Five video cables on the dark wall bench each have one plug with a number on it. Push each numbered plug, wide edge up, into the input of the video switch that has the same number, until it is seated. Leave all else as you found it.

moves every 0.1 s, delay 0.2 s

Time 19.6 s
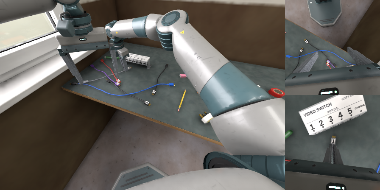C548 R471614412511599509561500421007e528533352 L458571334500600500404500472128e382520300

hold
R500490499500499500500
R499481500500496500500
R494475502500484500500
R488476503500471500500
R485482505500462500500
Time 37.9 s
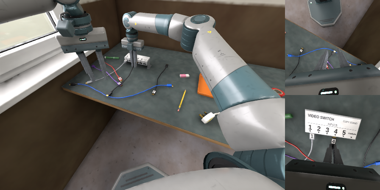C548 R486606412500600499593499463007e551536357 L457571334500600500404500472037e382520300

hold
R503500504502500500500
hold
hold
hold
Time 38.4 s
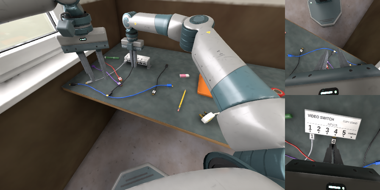C548 R486606412500600499593500463007e550536357 L457571334500600500404500472037e382520300

R501499500
R500499496
R498499491501500500500
R496499487
R496498488
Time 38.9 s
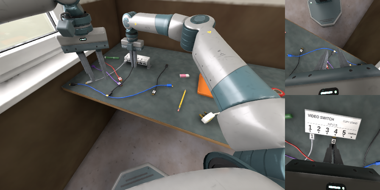C548 R486606412500600500593500463007e552536356 L457572334500600499404500472037e382520300

hold
hold
hold
hold
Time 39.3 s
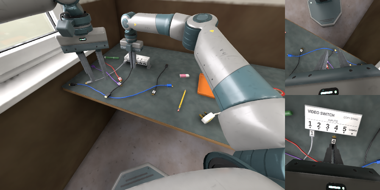C548 R485606409500600500593500463007e553535356 L457571334500600500404500472037e382520300

R502499502
R503498505
R504498506
R503498506
R503499505
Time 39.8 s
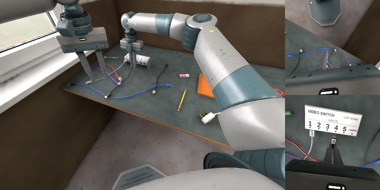C548 R485606410500600500593500463007e552536356 L457571334500600500404500472037e382520300

R503500505
R503500503
R503500502
R502499501
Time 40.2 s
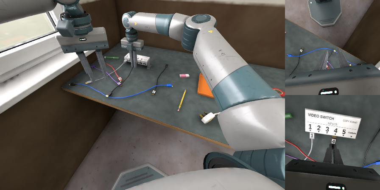C548 R486606412500600500593500463007e551536356 L457571334500600500404500472037e382520300

R501499502
hold
R501499502
R502499502
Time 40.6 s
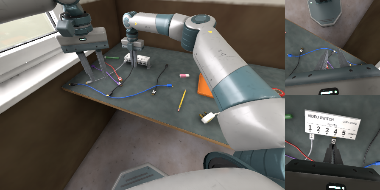C548 R486606412500600500593500463007e551536357 L457571334500600500404500472037e382520300

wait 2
R504499505
R505499507502500499500
R507499510
R507499511503500499500
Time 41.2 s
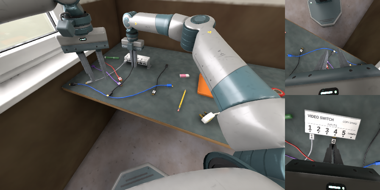C548 R487606413500600499593500463007e551536357 L457571334500600500404500472037e382520300

R507499510
hold
R503499503502501500500
R501499501501501500500
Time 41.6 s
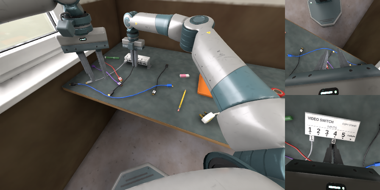C548 R487606414500600500593500464007e550537357 L457571334500600500404500472037e382520300

R500499499
R500499497
R500499497500500500500
hold
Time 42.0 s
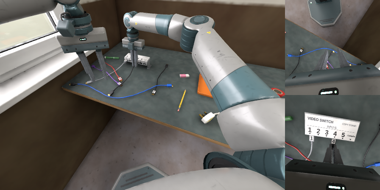C548 R487606414500600500593500463007e551536357 L457572334500600499404500472037e382520300

hold
hold
R500498497500500500533
hold
hold
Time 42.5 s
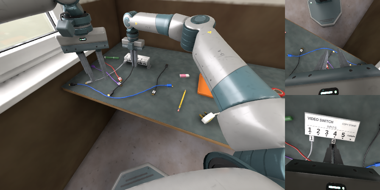C548 R487606413500600500593500463009e551536356 L457571334500600500404500472037e382520300

hold
R500493499
R500482498
R496472495500508500500
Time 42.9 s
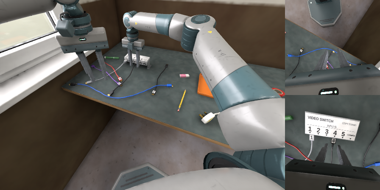C548 R487606413500600500593500463040e551536356 L457571334500600500404500472037e382520300

R490467489500521500500e489480495
R484471484500535500500
R481480482500545500500
R479490481500552500500
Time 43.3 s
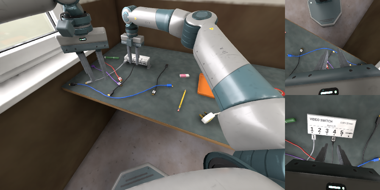C548 R484597411500600500585500447040e549530355 L457571334500600500404500472037e382520300

R479497482500555500500
R479500482500556500500
R480500482500556500500
R480501482500557500500
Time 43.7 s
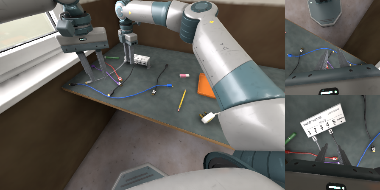C548 R478595406500600500547500412040e546527354 L457571334500600500404500472037e382520300

R480501481500557500500e485492495
R479503481501557500500
R477504481501556500500
R477508480501555500500
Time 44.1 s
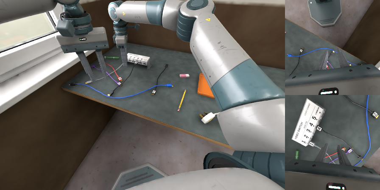C548 R472595400501600500486500401040e542524353 L457571334500600500404500472037e382520300

R476514479500552501500
R479516481500545501500
R483515485500534501500
R489511489500523500500
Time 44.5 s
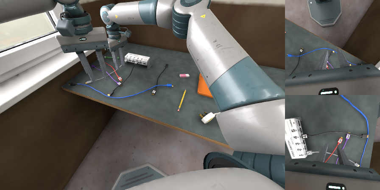C548 R463599394500600500427500431040e537523351 L457571334500600500404500472037e382520300

hold
hold
hold
hold
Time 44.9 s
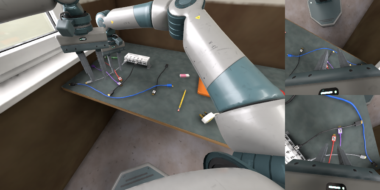C548 R460602391500600500415500447040e535523351 L458571334500600500404500472037e382520300

hold
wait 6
R501507499500499500486
R501516498500497500500
R501524498500496500500
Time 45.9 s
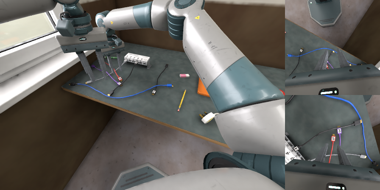C548 R460603391500600500415500447035e535523351 L457571334500600500404500472037e382520300

R500527498500495500500
R500525498500496500500
R500521498500496501500
R500514498
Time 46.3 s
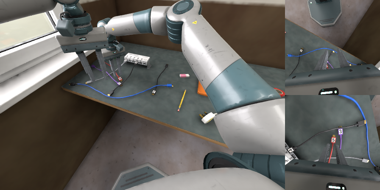C548 R460612391501600500418500442026e534528352 L457571334500600500404500472037e382520300

hold
hold
hold
hold
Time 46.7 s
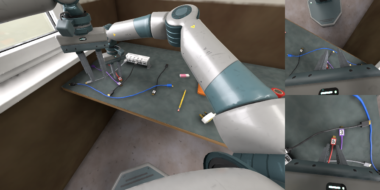C548 R460615391500600500419500441026e535530353 L457571334500600500404500472037e382520300

R501499499501500500474
hold
hold
hold
hold
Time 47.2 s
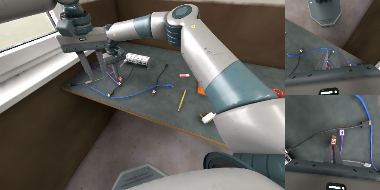C548 R460615391500600500419500441007e535530353 L457571334500600500404500472037e382520300

hold
R501488499e496494498 L506497505508499503500
R501475499 L513493513517498507500
R502456499 L520488521528498511500
R502441498500501500500 L524484526536497514500
R503429499 L526481528541497516500
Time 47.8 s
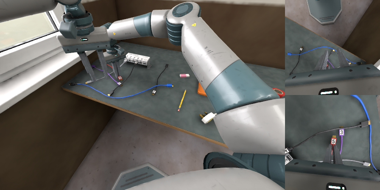C548 R460610390500600501419500441007e536525352 L460570336496599510404499471037e386515300

R503423499 L527479529543496516500
R503420499 L528478529544496516500e561457505
R503419498 L528476528544497516500e572452500
R504418497499501499500 L528475526544497516500e586445493
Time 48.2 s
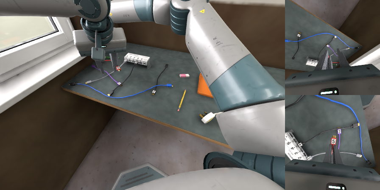C548 R461585391500600500419500442007e535515348 L468564347476579556406496465037e401502303

R508421496498503499500 L527474524543497516500e597453491
R519435492495508497500 L527473525543497516500e600472497
R530452489492512495500 L525473527542497516500e595493503
R532471488490512494500 L518476535536497514500e573508508
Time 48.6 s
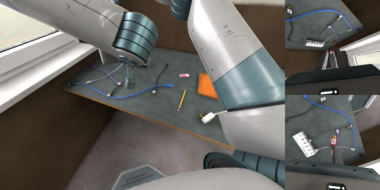C548 R463560390501600498417500444007e532505343 L477557356461539584409497459037e431487301

R528484490491511494500 L507481541528498511500e547514509
R517492493 L496488540517499506500e519513508
L488493536509500503500e500509507
L485496530e490506505
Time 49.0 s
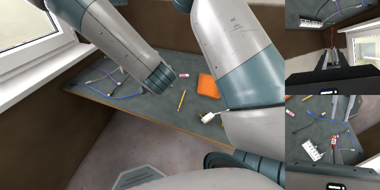C548 R472553387505599488411500455007e533502342 L481550368456503590410500456037e449489303

L484498528e487505505
L486499525
L488499521500500500500
L492500514
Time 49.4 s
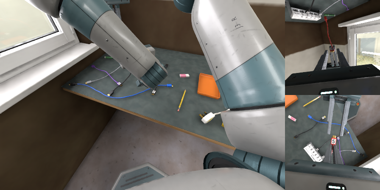C548 R473552386506599487410500456007e533502342 L477550378456500590410500456037e447491304

hold
hold
hold
hold
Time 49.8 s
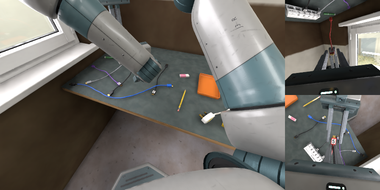C548 R473552386506599487410500456007e533502342 L475550382456500590410500456037e445492305

hold
hold
R499500498
hold
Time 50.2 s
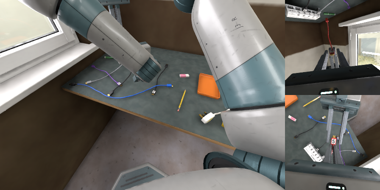C548 R473552387506599487410500456007e533502342 L475550382456500590410500456037e445492305

hold
R499499498
hold
hold
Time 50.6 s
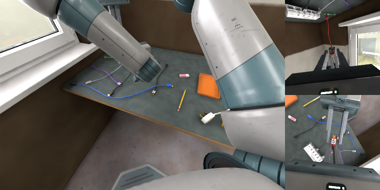C548 R473553386506599487410500456007e533502342 L475550382456500590410500456037e445492305

hold
hold
hold
hold
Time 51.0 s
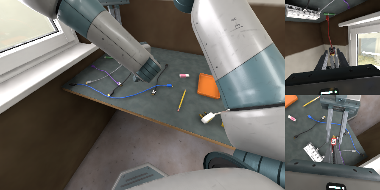C548 R473553386506599487410500456007e533502342 L475550382456500590410500456037e445492305

hold
hold
hold
hold
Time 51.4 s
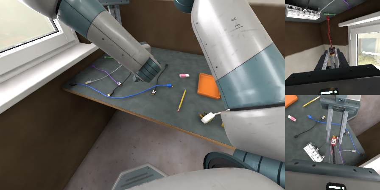C548 R473553386506599487410500456007e533502342 L475550382456500590410500456037e445492305

hold
hold
hold
hold
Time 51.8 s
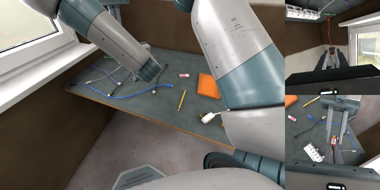C548 R473553386506599487410500456007e533502342 L475550382456500590410500456037e445492305

L500498499500500500462
hold
hold
L499499498
hold
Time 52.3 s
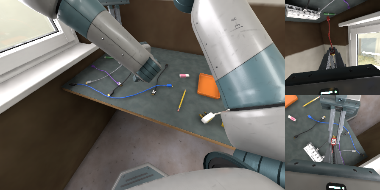C548 R473552386506599487410500456007e533502342 L475550382456500590410500456019e445491305

hold
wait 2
R500499499500500500521
hold
hold
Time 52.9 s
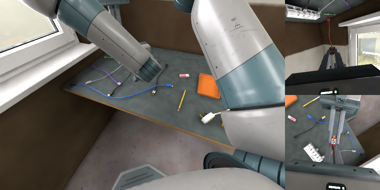C548 R473553386506599487410500456022e533502342 L475550382456500590410500456019e445491305

hold
R500499498502500501500 L500499499498500505500
R500496498508500504500 L500499499490500522500e515491492
R501493497513500506500 L500499499481500540500
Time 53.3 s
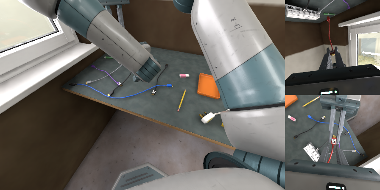C548 R473553386506599487410500456028e533502342 L475550382456500590410499456019e445491305

R502493497512500506500 L501498498474500553500
L501498498471499558500e524485485
L499498499471499560500e514492492
L498499500471499560500e507497497
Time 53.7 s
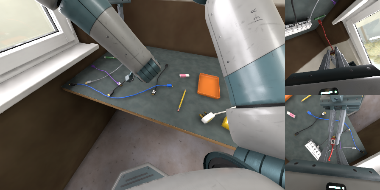C548 R473551386501600500410500456028e543497341 L475550382456500590425446463019e453485300

R498500499 L498499499471500560500e500500500
L499499498471500560500e501500500
L500498498471500560500e499501501
L500498498471500560500e498502502
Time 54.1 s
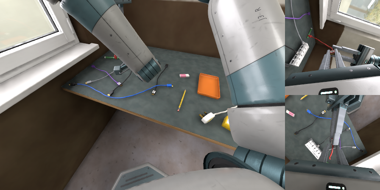C548 R473551386500600500410500456028e544497341 L475550382456500590478403490019e455484298

L500499499471500560500e498503502
L499499499471500561500e497503503
L499499499471500561500e500501501
L499499498471500561500e499502502
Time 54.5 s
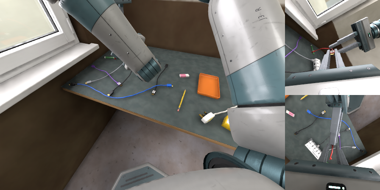C548 R473551386500600500410500456028e544497341 L475550382456500590544413521019e455484298

L500499498471500560500e499502502
L500499499471500560500e498502502
L499499499475500552500e500501501
L499499499483500534500
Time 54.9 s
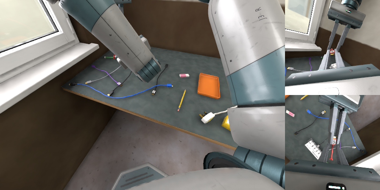C548 R473551386500600500410500456028e544497341 L475550382456500590588479543019e455484298

hold
L500498498497500506500
hold
hold
